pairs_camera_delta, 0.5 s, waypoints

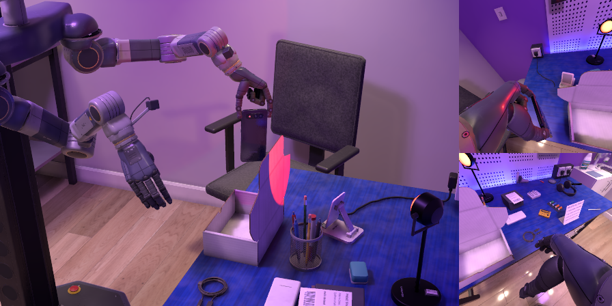R -171 84 1539, 37 64 68, 31 60 -73, 92, tips 15 -7 124, 21 100 125, 4 100 125, -12 101 122, -28 101 104. L 72 -114 1773, 3 100 9, -99 4 -15, 48, tips 15 -3 125, 15 -89 126, 6 -45 63, -10 -43 56, -22 -41 51. Base. Camera 1722, -2 -89 -45

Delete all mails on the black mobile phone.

R: position x=+28 y=-6 z=+24 rotation rx=+8.8 ry=-4.3 rz=-18.3 grip=+1 thumb thumb_x=+0 thumb_y=+0 thumb_z=+0 index index_x=+0 index_y=+1 index_z=+0 middle middle_x=+0 middle_y=+0 middle_z=+0 ring ring_x=+0 ring_y=+0 ring_z=+0 little little_x=+0 little_y=+1 little_z=+0 | L: position x=-77 y=+53 z=-75 rotation rx=-5.8 ry=+18.5 rz=+7.8 grip=-15 thumb thumb_x=+1 thumb_y=-19 thumb_z=+0 index index_x=+1 index_y=+18 index_z=+0 middle middle_x=+0 middle_y=+0 middle_z=+0 ring ring_x=+0 ring_y=+1 ring_z=+0 little little_x=+0 little_y=+0 little_z=+0 | base forward=+0 left=+0 turn_left=+0.0
